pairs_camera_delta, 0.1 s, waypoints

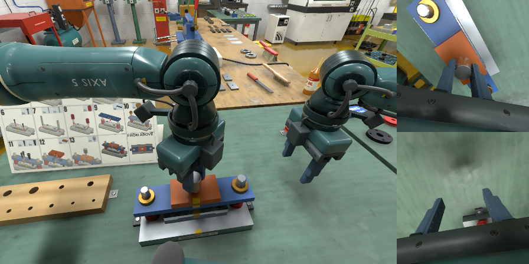R 223 73 408, 0 76 64, 14 64 -76, 66. L -8 90 343, -1 76 65, 61 -51 60, 25. Base. Head -8 40. Camera 427, 0 -77 -64

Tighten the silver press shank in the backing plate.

R: position x=+0 y=+0 z=+0 rotation rx=+0.1 ry=+0.0 rz=+0.2 | L: position x=+2 y=+1 z=-2 rotation rx=-0.6 ry=+39.5 rz=+34.0 grip=-25 | base forward=+0 left=+0 turn_left=+0.0 | head pan=+0.1 tilt=+0.0
